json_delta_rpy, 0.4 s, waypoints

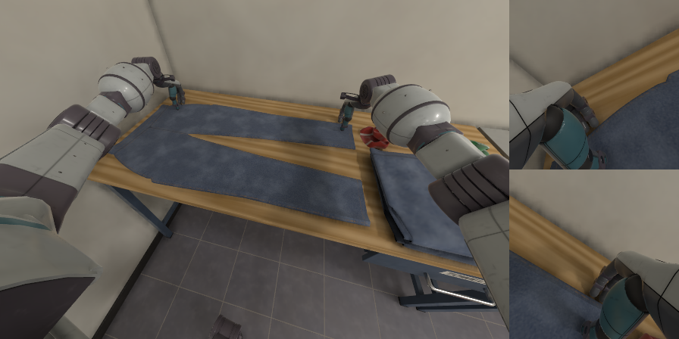R 1059 -59 821, 0 1 -100, 98 18 0, 45, tips 21 25 153, 30 90 154, 6 91 154. L 864 805 821, -1 0 -100, -94 -34 1, 44, tips 21 -26 153, 30 -90 154, 6 -91 154. Base. Head 25 50. Camera 223 32 1319, 58 27 -77, 42 -91 0

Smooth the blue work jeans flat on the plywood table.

{"right": {"position": {"x": -2.3, "y": -0.8, "z": -5.0}, "rotation": {"roll": 0.0, "pitch": -0.2, "yaw": -0.1}, "grip": 0.30, "thumb": {"thumb_x": 0.0, "thumb_y": 4.0, "thumb_z": 0.0}, "index": {"index_x": 0.0, "index_y": -5.4, "index_z": 0.0}, "middle": {"middle_x": 0.0, "middle_y": -6.6, "middle_z": 0.0}}, "left": {"position": {"x": -1.6, "y": -0.8, "z": -6.0}, "rotation": {"roll": 0.1, "pitch": -0.1, "yaw": 0.0}, "grip": 0.28, "thumb": {"thumb_x": 0.0, "thumb_y": -5.0, "thumb_z": 0.0}, "index": {"index_x": 0.0, "index_y": 4.0, "index_z": 0.0}, "middle": {"middle_x": 0.0, "middle_y": 6.3, "middle_z": 0.0}}, "base": {"forward": 0.0, "left": -0.2, "turn_left": 0.0}}
